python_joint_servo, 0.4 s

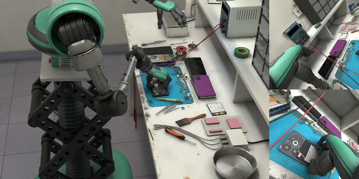R joints 23 15 -68 104 -12 -81 67, 361 57 764, 1 1 -100, 100 6 1, 20, tips 16 22 106, 17 71 107, 6 44 74, -10 40 66, -22 39 59. L joints -14 114 -8 127 6 -2 88, 444 241 975, 25 -18 -95, -77 55 -31, 96, tips 15 12 123, 21 -106 124, 4 -106 125, -13 -107 122, -28 -104 102. Torso joints 295. Base. Camera 75 -1509 1888, 9 81 -58, 99 -12 -1
right.servo_j([0.393, 0.260, -1.186, 1.821, -0.204, -1.416, 1.168])
right.gripper.move(0.020)
right.move_thumb(0.016, 0.022, 0.106)
right.move_index(0.017, 0.071, 0.107)
right.move_middle(0.006, 0.044, 0.074)
right.move_ring(-0.010, 0.040, 0.066)
right.move_little(-0.022, 0.039, 0.059)
left.servo_j([-0.245, 1.984, -0.139, 2.218, 0.108, -0.040, 1.543])
left.gripper.move(0.096)
left.move_thumb(0.015, 0.012, 0.123)
left.move_index(0.021, -0.106, 0.124)
left.move_middle(0.004, -0.106, 0.125)
left.move_ring(-0.013, -0.107, 0.122)
left.move_little(-0.028, -0.104, 0.102)
torso.move(0.295)
base.move(0.000, 0.000, 0.000)

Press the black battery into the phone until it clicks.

right.servo_j([0.390, 0.257, -1.191, 1.800, -0.205, -1.411, 1.169])
right.gripper.move(0.024)
right.move_thumb(0.019, 0.020, 0.109)
right.move_index(0.015, 0.076, 0.111)
right.move_middle(0.006, 0.044, 0.073)
right.move_ring(-0.010, 0.041, 0.066)
right.move_little(-0.021, 0.039, 0.059)
left.servo_j([-0.250, 1.986, -0.134, 2.213, 0.110, -0.037, 1.545])
